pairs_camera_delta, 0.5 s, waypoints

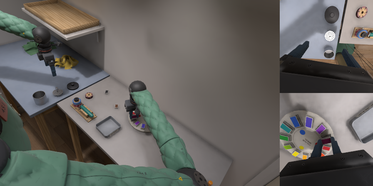R -33 133 1051, -10 73 67, -95 13 -29, 29. L -530 -143 1077, -11 74 67, 61 58 -54, 110. Camera 853, 10 -74 -67

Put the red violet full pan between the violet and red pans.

R: position x=-3 y=+8 z=+9 grip=-10
